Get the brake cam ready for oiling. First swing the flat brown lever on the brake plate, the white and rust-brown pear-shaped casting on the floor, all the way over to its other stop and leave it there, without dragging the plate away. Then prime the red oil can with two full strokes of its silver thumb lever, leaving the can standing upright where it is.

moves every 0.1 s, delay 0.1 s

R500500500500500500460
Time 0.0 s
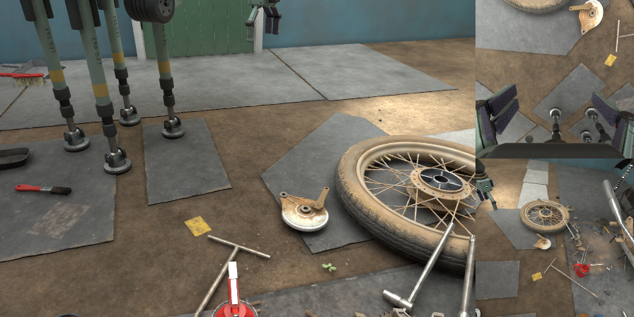C532 R519558511500600500447500415120e481510592

R502505496500503500460
R506512490500508500460
R511521482500513500460
R516529476499516499460
R518535472499516499460e530517482
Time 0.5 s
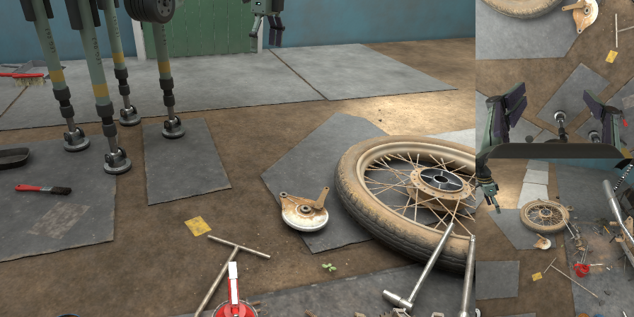C532 R523565506500600500435500424094e487513590

R520539468499518499460e533517476
R521540466499519499460
R522541466499520499462
R522541466499521499500
R521541466499522499500
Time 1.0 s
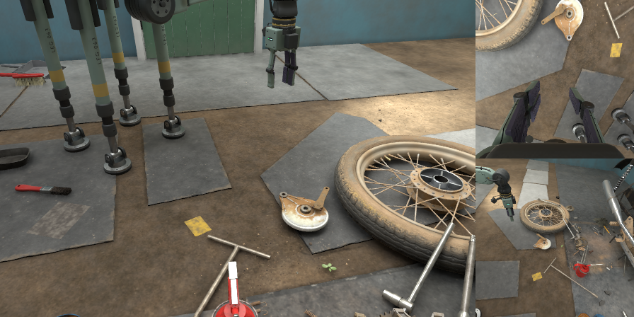C532 R534586489500600499413499450048e504524577

R521541466499522499500e524520469
R521541466499521499500
R522540466498521498500
R521540467498521499500
R521540467499521499500
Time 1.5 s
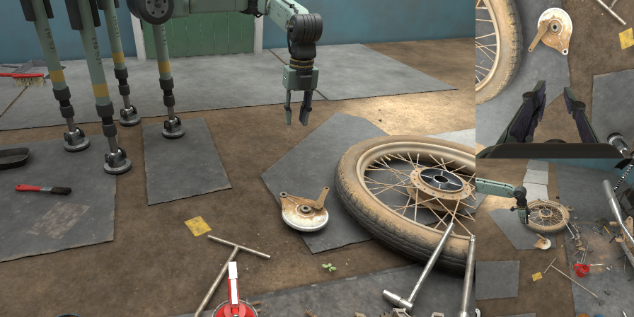C532 R545607471499600497401499488033e517536560

R521541466499521499500e514520462
R522540467498520499500e511520463
R522540467498518499500e509520462
R520538468499517499500
R518534471499516499500
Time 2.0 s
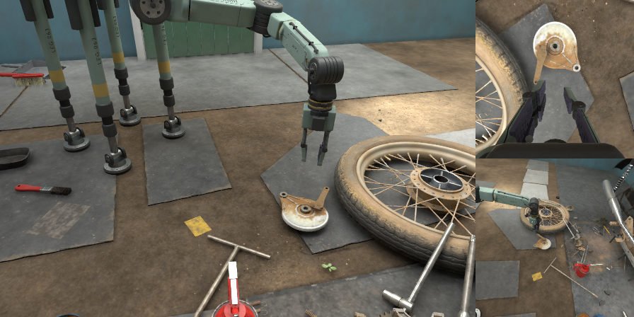C532 R556629453498600496403499524033e524548540

R515526478499513499500
R512520484499509499500
R508511490499505499500
R505506494
R502502497
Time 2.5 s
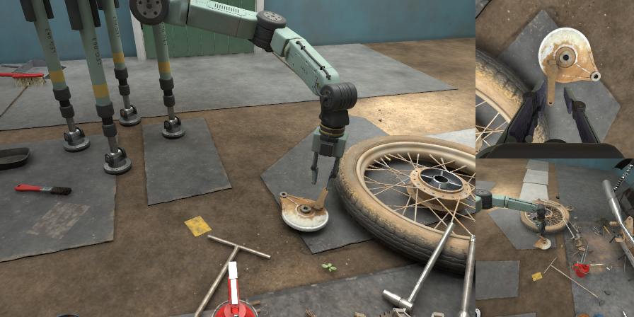C532 R562640444497600496409499541033e525555525

hold
hold
R501501500
R502507500
R503514499
R502520499e498508493
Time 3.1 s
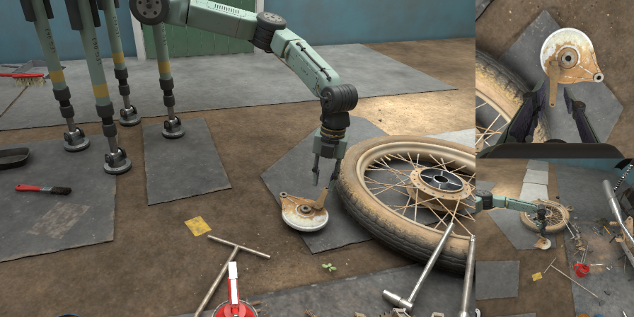C532 R563642443498600495409500541033e525557524

R501522498e498508492
R500521498
R500516500
R500510500
R500507500
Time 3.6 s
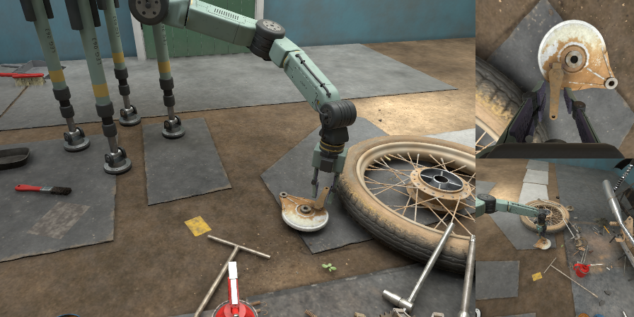C532 R563652443497600495409499541033e524561520

R500504499
hold
hold
R500500500500499500476
hold
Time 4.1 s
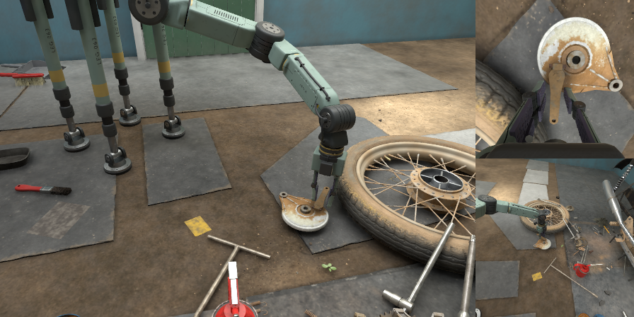C532 R563654443498600495409500541033e523563520

hold
hold
hold
hold
hold
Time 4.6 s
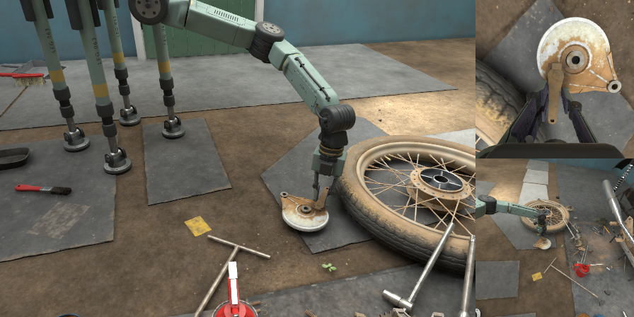C532 R563654443498600495408500540023e523563520

hold
hold
hold
R500499500502500497500
R499499500504500494500
R498499500504496495500
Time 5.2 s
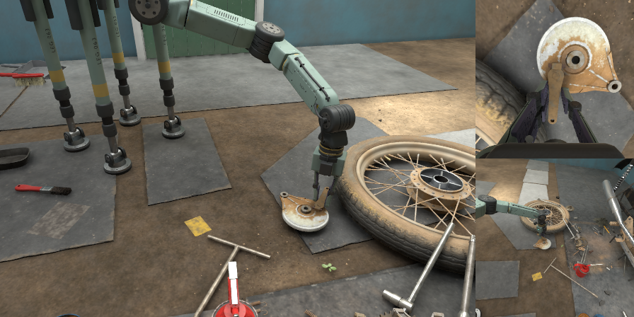C532 R563654443499600496408500540023e523562520

R498501501502492497500
R497501501500489498500
R497501501500487499500
R496500501500486499500e501498501
R495500500500484499500
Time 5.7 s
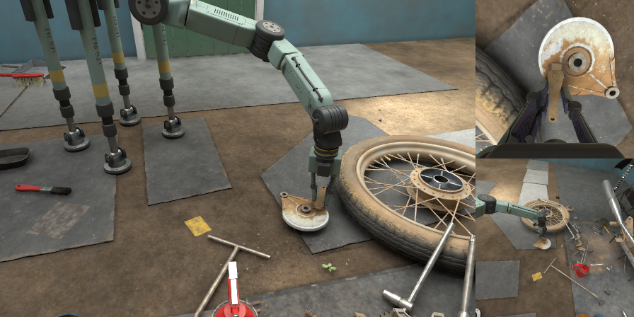C532 R562654443504600500404504526023e523562520

R495501500500483498500
R495501500500483499500
R495501500500482498500
R494501500500482498500
R494501500501482499500
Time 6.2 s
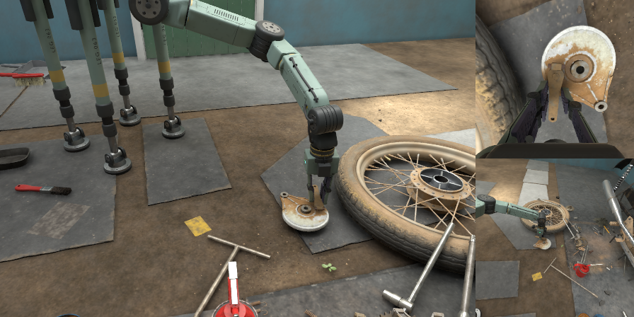C532 R559654443505600501400505496023e523562521

R495501500501482499500e500500498
R495501499500483498500e500500499
R495502499500484498500e500501499
R496502499501486498500
R496502499501487499500
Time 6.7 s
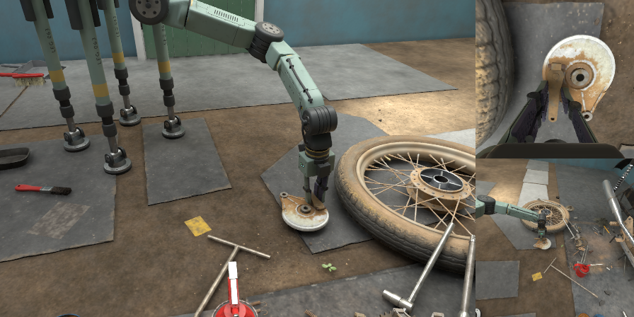C532 R557654443507600503407507465023e523563522

R496501498501488499500
R497501498500490499500
R499500498500494498500
R500500500
R500500500
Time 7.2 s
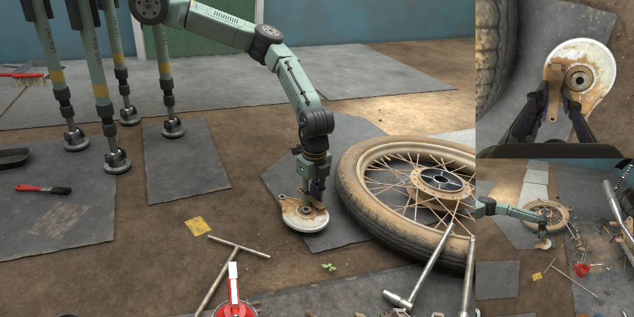C532 R555654442507600505415509448023e523565520

R500500500500500500500
hold
hold
R500500501499500501506
hold
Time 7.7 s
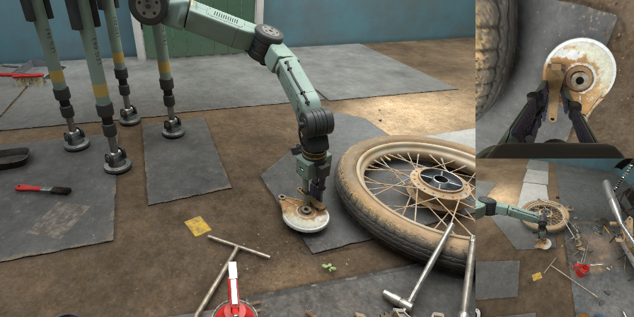C532 R555654442507600505415509448023e523565520

R501500500500500500510
hold
R500500500500500500504
hold
R500499500
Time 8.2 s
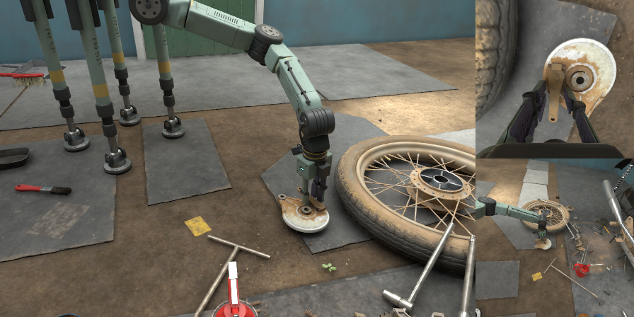C532 R555654442507600504415508447031e522565521

R500494500
R499487500
R497476497
R495466494e505482503
R491457487500502500503e507477496
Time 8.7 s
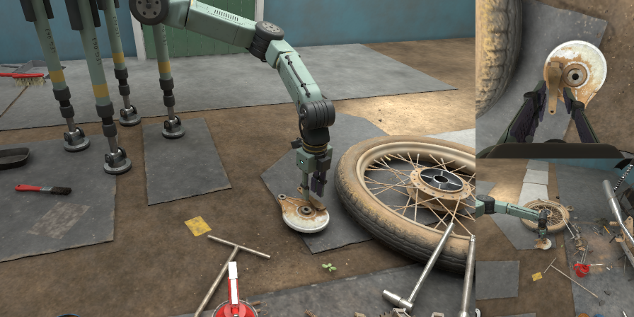C532 R554647441507600504415508447031e523563522

R485453479500504501500e507475490
R480455472500505501500
R477460467500506501500
R474466462500506501500
R472470459500507501500e500487467
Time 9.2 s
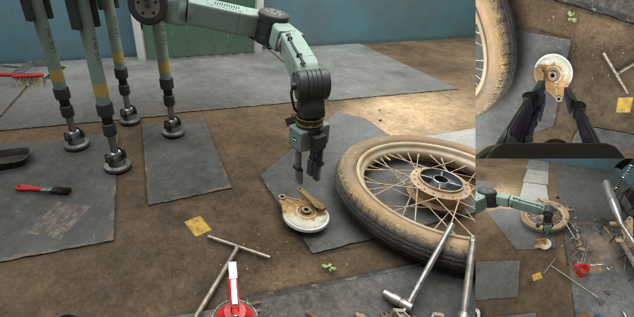C532 R545624428506600503411507455034e526551516

R472476459499507502500e498489465
R471480457499507502500e496490462
R470484455500507501500e493492459
R469486454500507501500e490493457
R468488453499508501500e487495456
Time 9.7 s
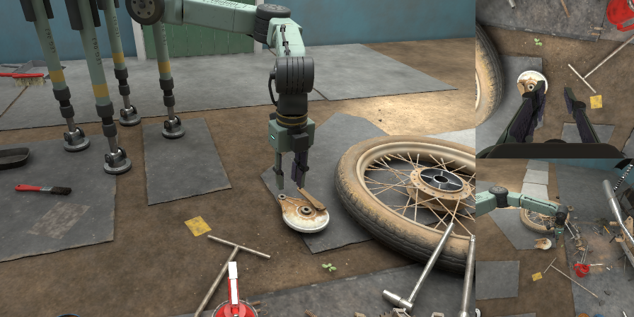C532 R529612404504600502406505466034e525546496

R470491455499507501500e485496459
R468494453499507501500e481497456
R468496453499507501500e477498454
R468498453499507501500e473500455
R468501453499507501500e469500454
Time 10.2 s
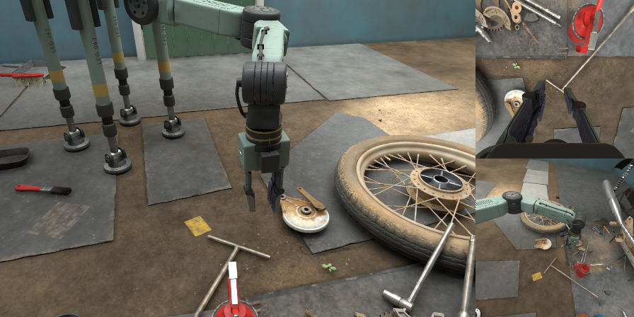C532 R513608380502600501402502479034e515543472

R471502457499507501500e468500458
R476502464499506501500e470499466
R482503473499505501500
R487503481499504500500
R493502489
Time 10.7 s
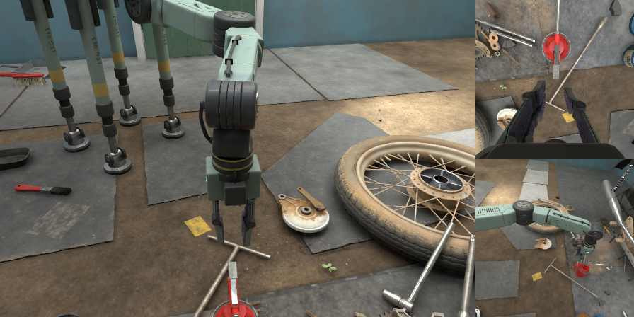C532 R499609360500600500400500490034e499543451

R497501494
R500500498
R500500499500501500500
R500500500
hold
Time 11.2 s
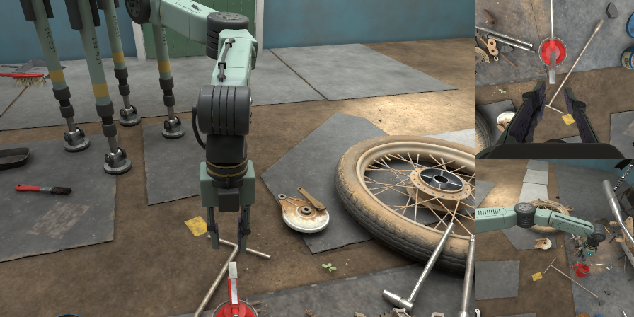C532 R498610358500600500400500492034e495543448

R500500500500500500466
R501503499
R501506498
R501510498
R500513498
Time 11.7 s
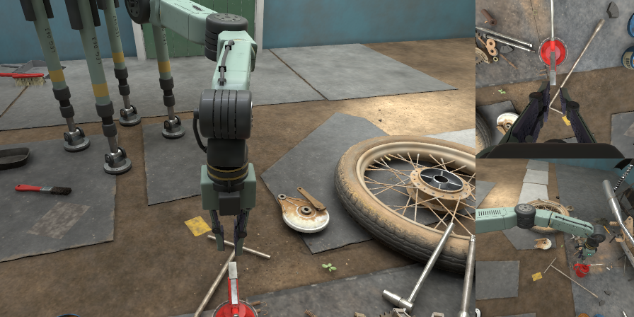C532 R498611357500600500400500492013e495544448

R501517499
R501519499
R500518500
R500517500
R500518500499500500500
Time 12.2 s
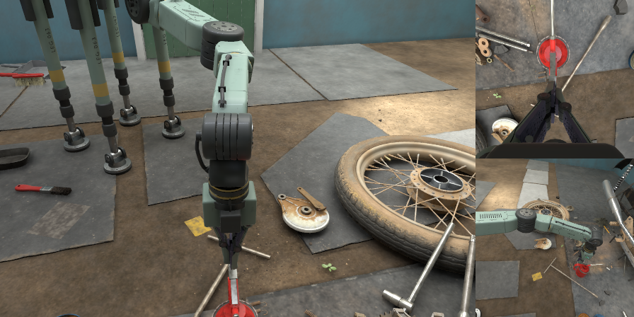C532 R499620357500600500400500492000e492548447

R500518499
R500518500
R500517500
R500513500
R500511500
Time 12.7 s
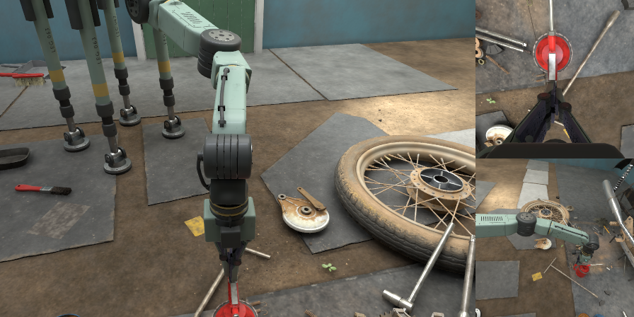C532 R499629357500600499400500492000e491553446

R500509500
R500508500
R500503500e499497498
R500496500
R500488500
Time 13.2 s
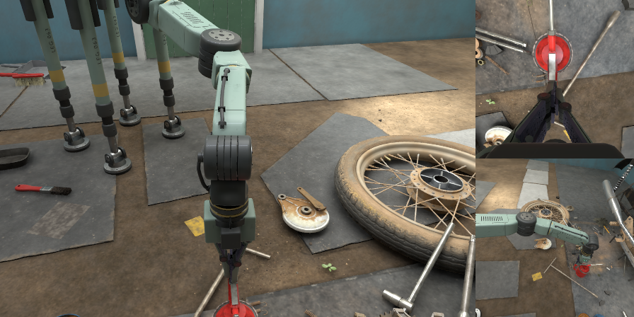C532 R499629357500600499400500492000e491553446

R500485500
R500488501
R500490501
hold
R500501500
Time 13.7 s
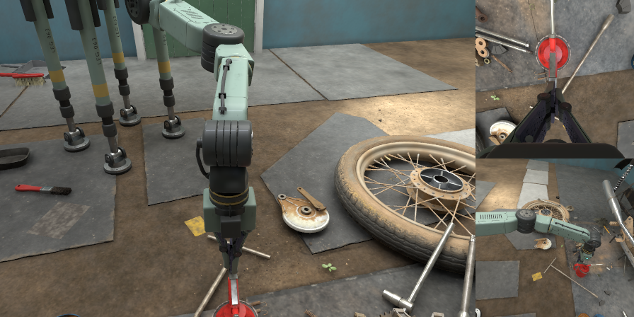C532 R499622357500600499400500492000e493550447

R500508500
R499514500
R499516500
R500517500
R500513500
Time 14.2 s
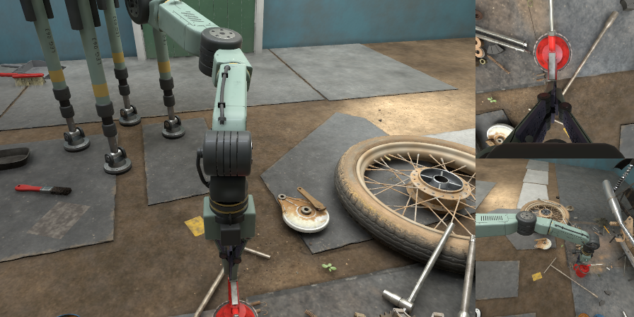C532 R498627357500600500400500492000e491552446

R500511500
hold
R500508500
hold
hold
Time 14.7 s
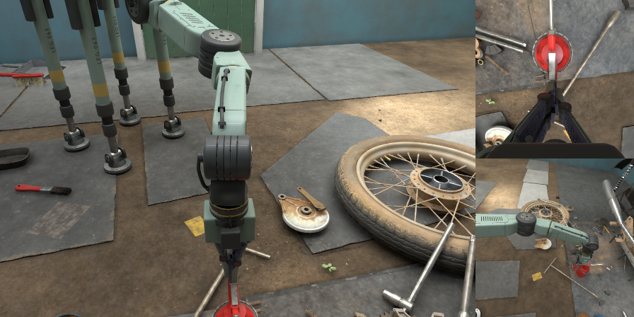C532 R499629357500600499400500492000e491553447

R500508500
R500505500
R500498500
R500488500
R500478500e505485500
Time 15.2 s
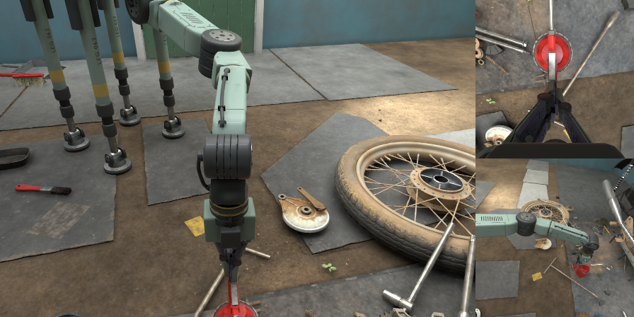C532 R499627357500600499400500492000e491553447

R500473501501500500540
R500469502501500500540
R498467505500500500540
R496462510500500500540
R495463516500500500540
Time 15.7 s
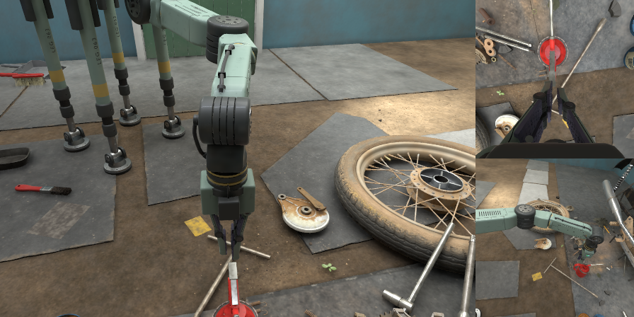C532 R498612358500600499400500492012e495546448

R493469519500500501540e520486516
R493475520501500501540e518486518
R493482519501500500540
R494488517501500500540
R495492513500500501540
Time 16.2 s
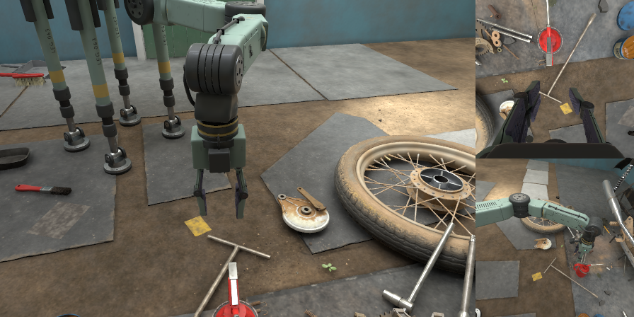C532 R494598368501600499400501492057e505538457

R497496508500500501540
R499498504501500500540
R500500501501500500540
R500501500500500500532
hold
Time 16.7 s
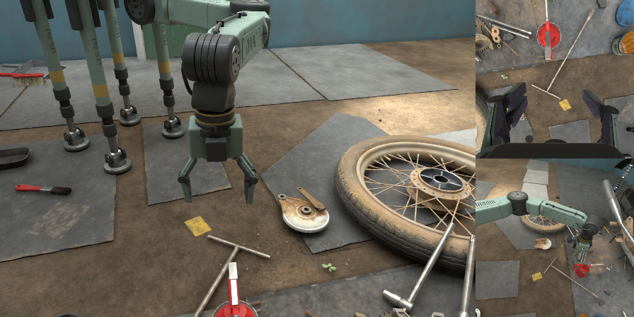C532 R493596371500600500400500492101e508538461

hold
hold
hold
hold
hold
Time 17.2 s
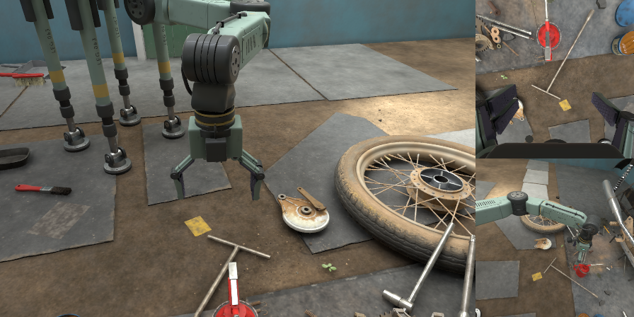C532 R493596371500600499400500492120e508538461

hold
hold
hold
hold
hold
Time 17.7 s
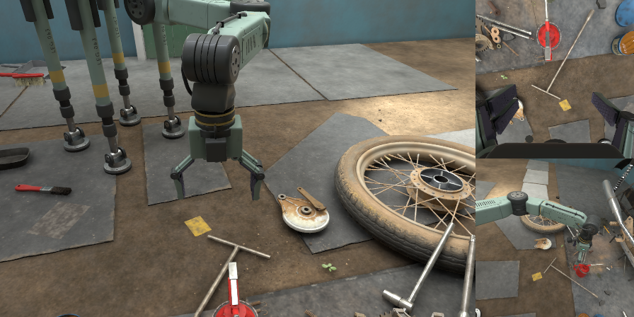C532 R493596371500600499400500492120e508538461

hold
hold
hold
hold
hold
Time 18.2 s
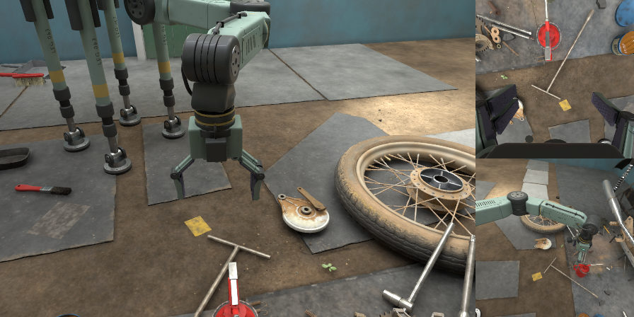C532 R493596371500600499400500492120e508538461

done
